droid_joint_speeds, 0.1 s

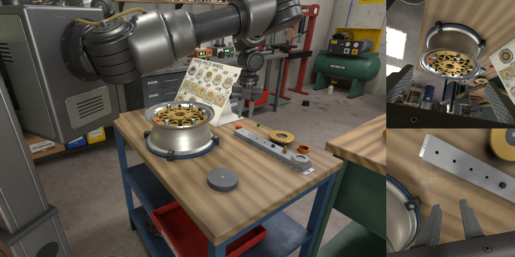R joints 111 46 -128 92 -67 14 -55, 542 -415 135, 0 0 -100, 16 -99 0, 28. L joints 105 32 -92 89 -66 42 51, 535 110 307, -21 -60 -77, 95 -33 0, 110. Torso joints 790. Base. Camera -295 -621 477, 80 42 -43, 46 -89 -1

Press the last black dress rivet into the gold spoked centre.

[-0.23, 0.24, -0.01, -0.46, 0.06, -0.04, -0.67, 0.74, -0.01, 0.02, 0.00, 0.02, 0.01, -0.01, 0.00, 0.00, 0.007, 0.000, 0.000, 0.00]
